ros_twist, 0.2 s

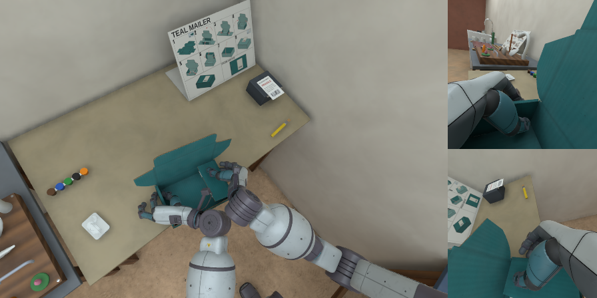R 649 -167 95, 77 19 -61, -16 -88 -46, 44, tips 21 26 154, 30 90 155, 6 91 154. L 702 55 37, 72 -11 -69, -24 -96 -11, 33, tips 21 -38 154, 30 -67 155, 6 -115 155. Base. Camera 486 118 950, 22 -37 -90, -62 -77 16

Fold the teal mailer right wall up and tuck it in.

right_twist: {linear: {x: 0.002, y: 0.003, z: 0.001}, angular: {x: -0.03, y: -0.01, z: 0.00}}
right_gripper: {position: 0.042}
right_thumb: {thumb_x: 0.001, thumb_y: 0.004, thumb_z: -0.005}
right_index: {index_x: 0.000, index_y: 0.000, index_z: 0.000}
right_middle: {middle_x: 0.000, middle_y: 0.000, middle_z: 0.000}
left_twist: {linear: {x: -0.024, y: 0.004, z: 0.118}, angular: {x: -0.04, y: 0.01, z: -0.59}}
left_gripper: {position: 0.028}
left_thumb: {thumb_x: 0.000, thumb_y: 0.009, thumb_z: -0.001}
left_index: {index_x: 0.000, index_y: 0.000, index_z: 0.000}
left_middle: {middle_x: 0.000, middle_y: 0.034, middle_z: 0.000}
cmd_vel: {linear: {x: 0.000, y: 0.000}, angular: {z: 0.00}}
